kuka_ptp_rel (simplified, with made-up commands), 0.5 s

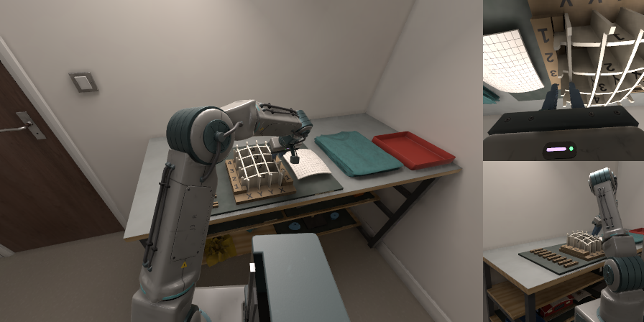R joints 105 34 -34 84 50 58 -77, -259 -546 119, 9 -46 -88, 98 19 0, 22. Torso joints 431. Base. Head -93 39. Camera -80 66 593, -4 -77 -63, -100 5 0

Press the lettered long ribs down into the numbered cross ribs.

PTP_REL {A1 -0.11, A2 -1.59, A3 -0.98, A4 -2.62, A5 -1.87, A6 3.48, A7 2.64}
